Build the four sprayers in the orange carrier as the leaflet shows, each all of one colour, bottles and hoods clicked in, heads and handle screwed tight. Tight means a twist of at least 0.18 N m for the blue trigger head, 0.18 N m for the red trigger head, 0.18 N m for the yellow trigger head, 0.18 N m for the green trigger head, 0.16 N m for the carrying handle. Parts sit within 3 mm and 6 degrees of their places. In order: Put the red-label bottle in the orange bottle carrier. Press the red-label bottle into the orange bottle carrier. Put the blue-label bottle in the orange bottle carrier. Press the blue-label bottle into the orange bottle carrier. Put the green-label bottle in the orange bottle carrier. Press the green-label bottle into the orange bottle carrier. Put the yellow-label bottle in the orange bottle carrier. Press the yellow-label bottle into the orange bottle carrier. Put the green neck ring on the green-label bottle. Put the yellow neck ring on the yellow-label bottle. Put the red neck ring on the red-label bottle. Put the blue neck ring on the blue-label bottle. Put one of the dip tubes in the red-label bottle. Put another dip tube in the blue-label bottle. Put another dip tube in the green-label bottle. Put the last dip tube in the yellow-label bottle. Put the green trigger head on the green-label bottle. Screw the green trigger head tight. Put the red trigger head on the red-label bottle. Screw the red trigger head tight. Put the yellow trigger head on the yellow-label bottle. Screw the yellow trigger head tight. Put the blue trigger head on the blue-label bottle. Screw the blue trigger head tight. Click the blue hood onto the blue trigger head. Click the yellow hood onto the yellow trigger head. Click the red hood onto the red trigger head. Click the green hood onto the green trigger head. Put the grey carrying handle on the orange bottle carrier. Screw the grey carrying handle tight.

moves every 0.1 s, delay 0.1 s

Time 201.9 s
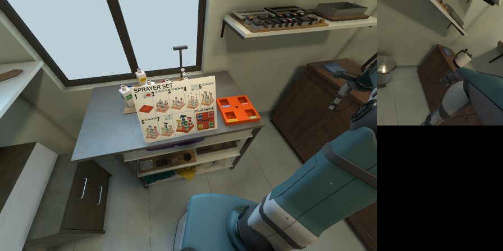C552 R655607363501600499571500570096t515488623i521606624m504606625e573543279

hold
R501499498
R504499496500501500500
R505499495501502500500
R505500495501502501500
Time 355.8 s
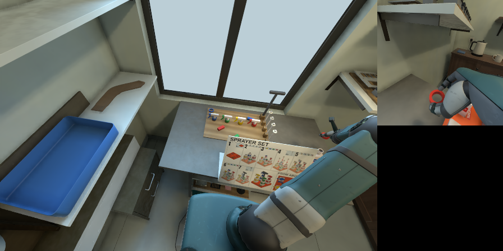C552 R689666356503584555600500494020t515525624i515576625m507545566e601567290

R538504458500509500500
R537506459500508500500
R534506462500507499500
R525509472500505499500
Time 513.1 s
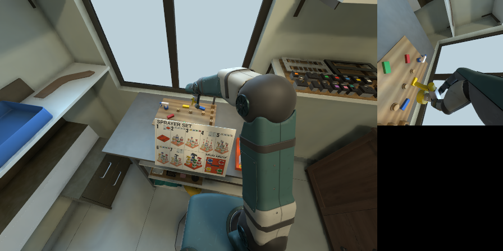C552 R508639411535582545422500562002t515534624i516558625m506545564e533549300

R507496478
R509488469
R511479461
R512470459
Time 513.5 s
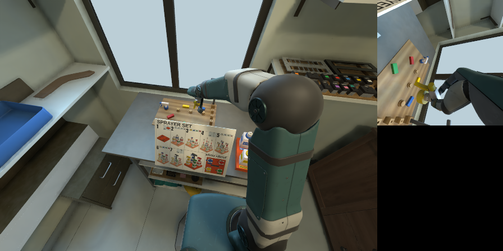C552 R511636400536582545422500562002t515534624i516558625m506545564e535544291

R511464462
R510461466499501500500
R510463470
R508471477
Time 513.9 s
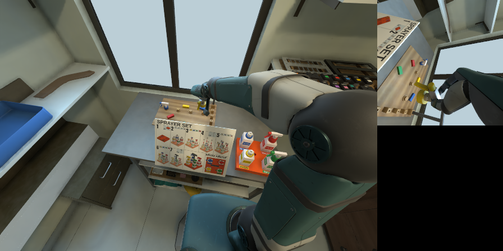C552 R516621384536582545422500562002t515534624i516558625m506545564e540536271

R505480485
R502490493
R501497498
hold
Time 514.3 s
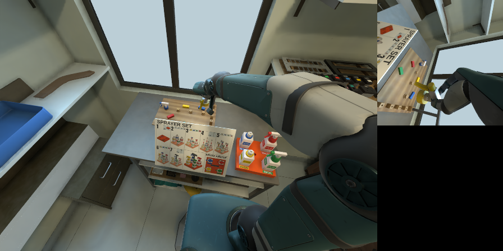C552 R517614379536582544422500563002t515534624i516558625m506545564e543534261

hold
B500500498
B499500491
B497500481
B495500471
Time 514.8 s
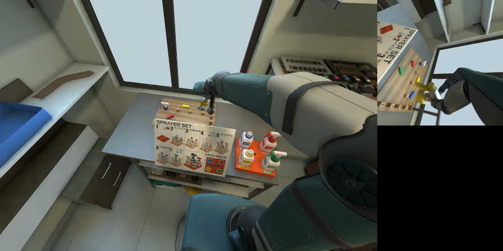C552 R517614379536582544422500563002t515534624i516558625m506545564e543534261

R501499500 B494500462
B493500453
R501500500 B491500444
B490501437
